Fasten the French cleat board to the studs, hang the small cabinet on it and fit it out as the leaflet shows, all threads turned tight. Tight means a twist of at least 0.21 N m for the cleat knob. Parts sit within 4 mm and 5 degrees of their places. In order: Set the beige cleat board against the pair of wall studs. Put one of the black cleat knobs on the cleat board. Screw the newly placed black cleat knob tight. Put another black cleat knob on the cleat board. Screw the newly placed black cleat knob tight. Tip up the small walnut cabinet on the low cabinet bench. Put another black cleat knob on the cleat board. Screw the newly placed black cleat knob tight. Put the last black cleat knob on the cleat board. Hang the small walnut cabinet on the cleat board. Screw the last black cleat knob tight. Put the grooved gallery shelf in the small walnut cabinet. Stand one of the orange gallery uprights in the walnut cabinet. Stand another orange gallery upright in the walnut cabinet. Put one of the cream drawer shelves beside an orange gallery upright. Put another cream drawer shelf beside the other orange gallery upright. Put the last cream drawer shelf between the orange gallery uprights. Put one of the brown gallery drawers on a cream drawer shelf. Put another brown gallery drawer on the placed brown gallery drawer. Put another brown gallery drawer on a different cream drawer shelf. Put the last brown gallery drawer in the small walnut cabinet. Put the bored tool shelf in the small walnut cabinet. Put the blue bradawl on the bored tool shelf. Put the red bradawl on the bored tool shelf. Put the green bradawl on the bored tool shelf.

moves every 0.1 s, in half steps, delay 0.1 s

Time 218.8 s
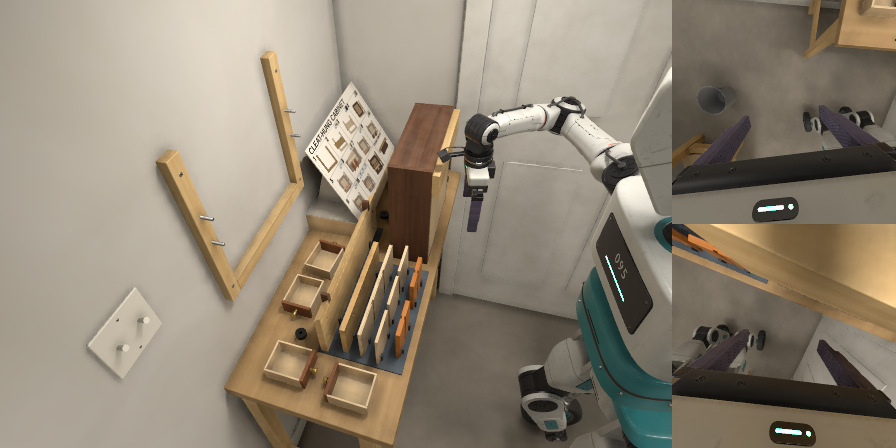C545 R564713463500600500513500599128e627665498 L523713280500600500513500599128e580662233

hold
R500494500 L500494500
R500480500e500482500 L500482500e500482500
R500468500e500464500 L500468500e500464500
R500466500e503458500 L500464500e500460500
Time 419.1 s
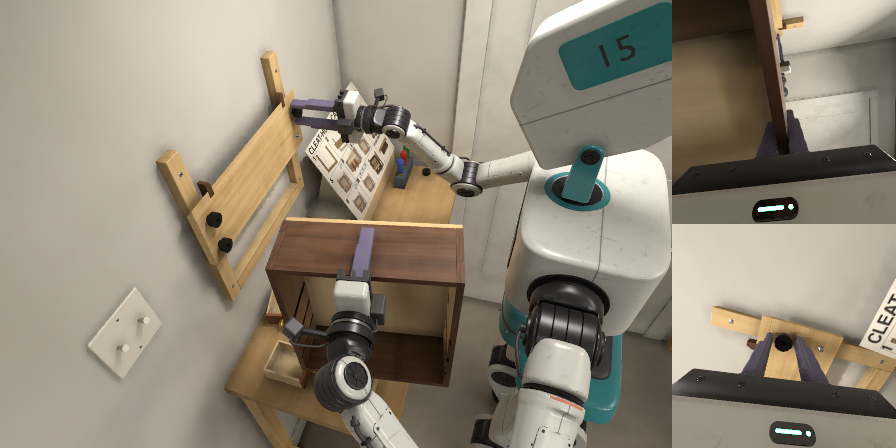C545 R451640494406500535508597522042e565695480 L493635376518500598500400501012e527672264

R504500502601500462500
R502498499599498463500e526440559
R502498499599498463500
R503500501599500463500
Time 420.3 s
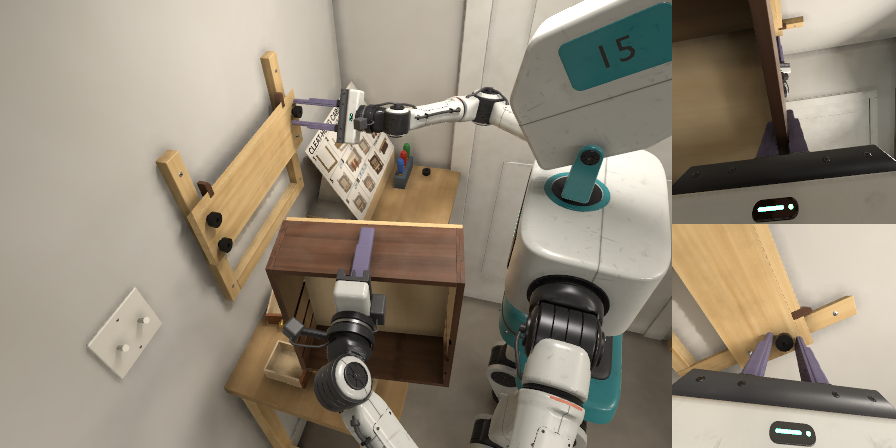C545 R451640494406500534519416551042e579657508 L493635376518500598500400500012e527672264

R503498501599500463500e507444503
R503498501601500462500
R502500499602500464500
R502500499599500463500e504446495
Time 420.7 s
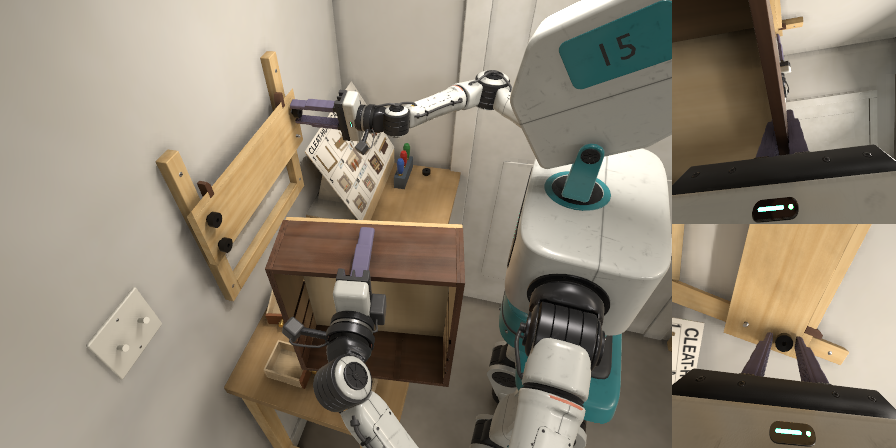C545 R451639494406500534489406468042e580645508 L493635376518500598500400500012e527672264

R502498499599500463500
R503496501601500462500
R503500501601500462500e503442486
R502498499602500464500
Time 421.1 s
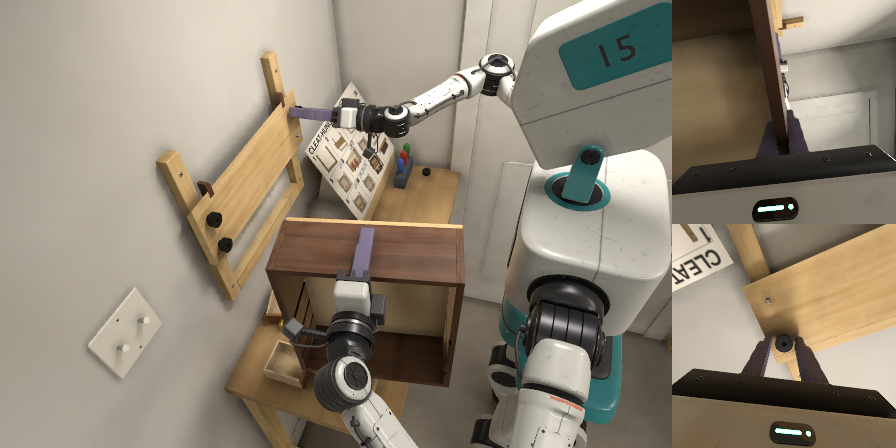C545 R451640494406500534469460414042e581634507 L493635376518500598500400500012e527672264

R503498498600500465500
R503498501599500463500e499440475
R503498501601500462500e498450478
R503498501601502462500e499472487
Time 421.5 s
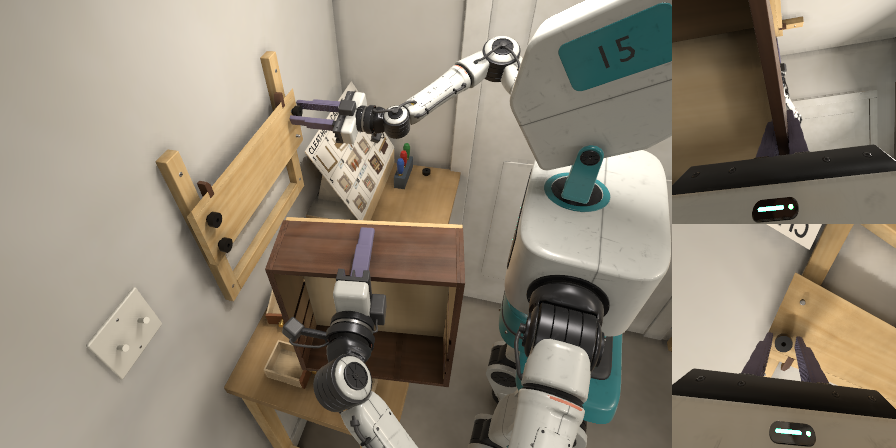C545 R451640494406499534469539414042e581622503 L493635376518500598500400500012e527672264

R502502499599502463500e498488492
R502500499599500463500e499486491
R503498501578500471493e499488494
R503498501538500486500
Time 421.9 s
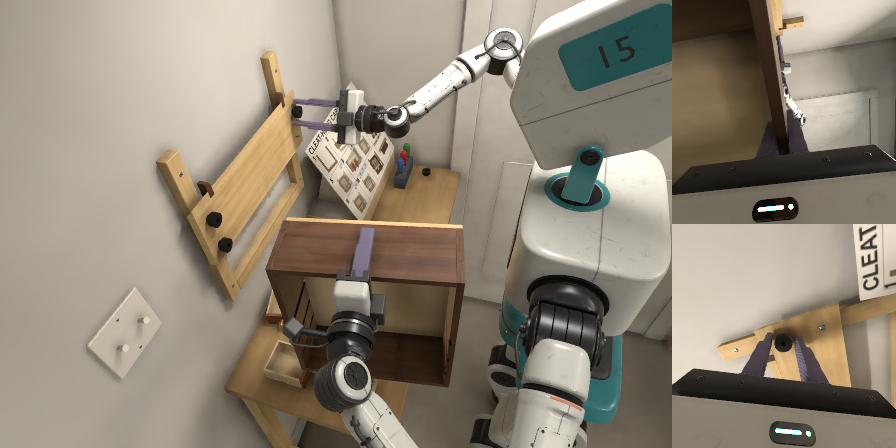C545 R451640494406500534488594467042e581617500 L493635376518500598500400501012e527672264

hold
hold
R503498501500500500493
hold
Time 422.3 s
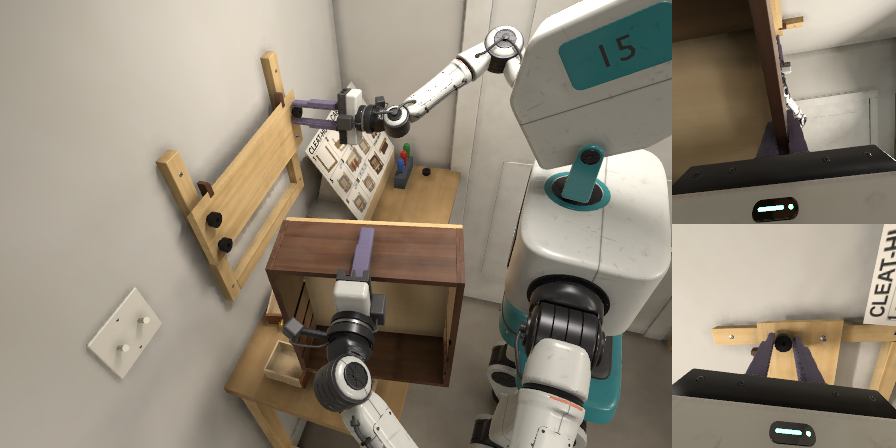C545 R451640494406500534494598484035e581616500 L493635376518500598500400500012e527672264

R502500499498500501493
hold
R502500499476500507493
R502500499436500522500
